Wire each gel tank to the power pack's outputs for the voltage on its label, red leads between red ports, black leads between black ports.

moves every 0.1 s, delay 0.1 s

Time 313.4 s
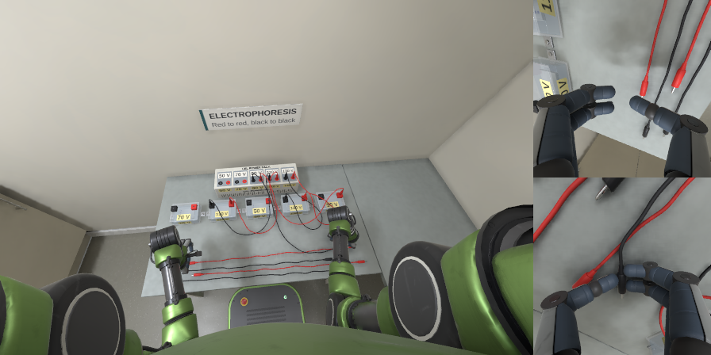C557 R586737313499600501415498553007t500487628i512510630m488511630e554656242 L419721296497595532510532406017t500518629i512483631m488483631e454653216

R499489498
R500493499
hold
Rt500504498
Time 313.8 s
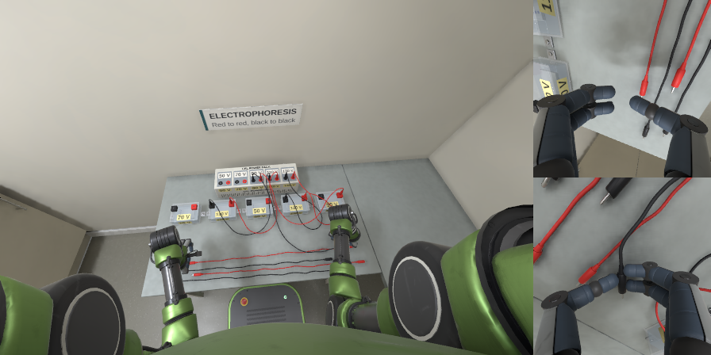C557 R586734313499600501415498553006t500487628i512510630m488511630e553656241 L419721296497595532510532406017t500518629i512483631m488483631e454654216

hold
hold
R500492499502500503500
R500485498504501507500
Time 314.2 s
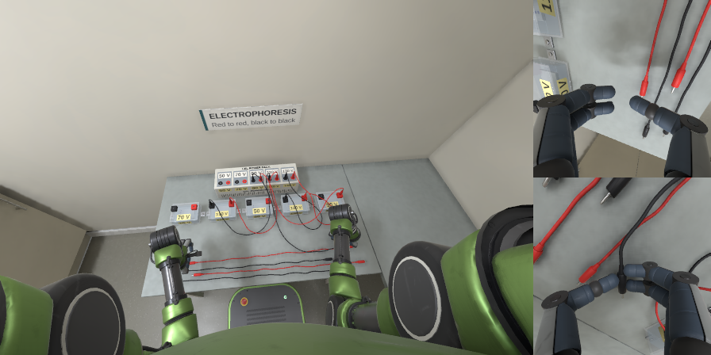C557 R586733313499600501415498553006t500488628i512510630m488511631e553656241 L419721296497595532510532406017t500518629i512483631m488483631e454654216

R500480495506504511500
R500481491506508514500
R499483489506511517500
R498485490506513518500
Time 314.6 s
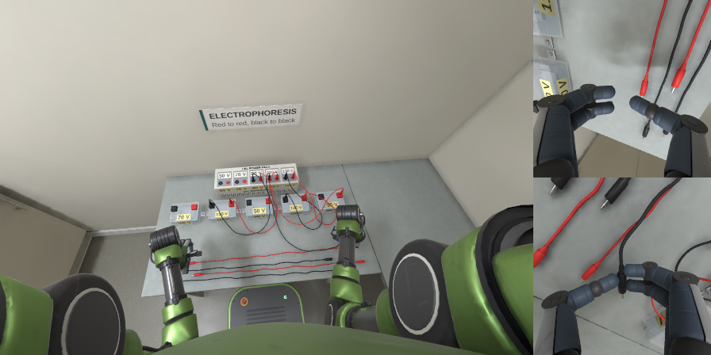C557 R586728313488599507418486556006t500488628i512510630m488511631e552656238 L419721296497595532510532406017t500518629i512483631m488483631e454654216

R496485494506514518500
R496486499506515518500
R496486504506515518500
R496486508505515518500
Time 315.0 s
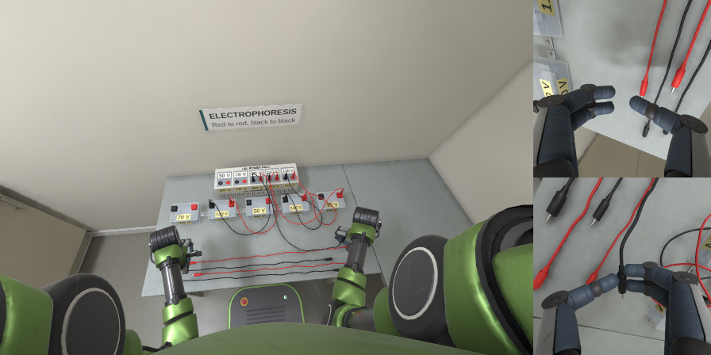C557 R584723311470594517433466566006t500488628i512510630m488511631e549656237 L419721296497595532510532406017t500518629i512483631m488483631e454654216

R496486511505515518500
R496486512504515518500
R496487513505516518500
R495487513505515518500
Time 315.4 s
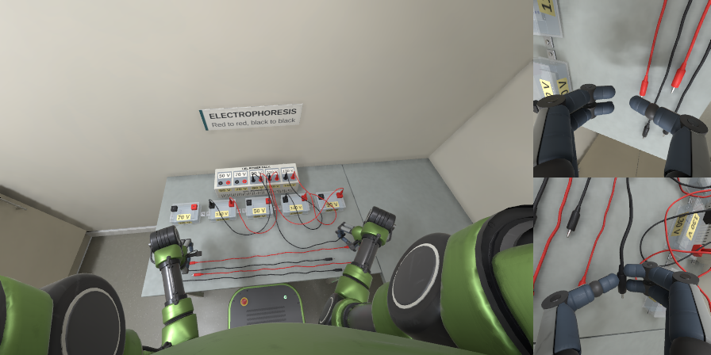C557 R582718314455584530455450574006t500488628i512510630m488511631e550656240 L419721296497595532510532406017t500518629i512483631m488483631e454654216

R495487514505515518500
R495486515505515518500
R495487515506515518500
R495488515506515518500
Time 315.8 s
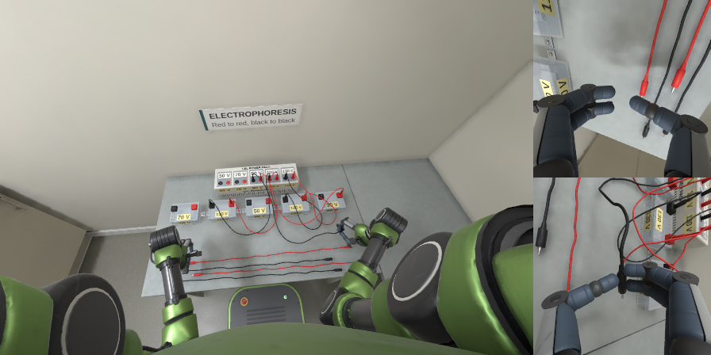C557 R580713320445572543480439577006t500488628i512510630m488511631e552656244 L419721296497595532510532406017t500518629i512483631m488483631e454654216

R495489516506515518500i500498500m500496498
R495489517505515518500
R495488517505515518500
R495488517504515518500
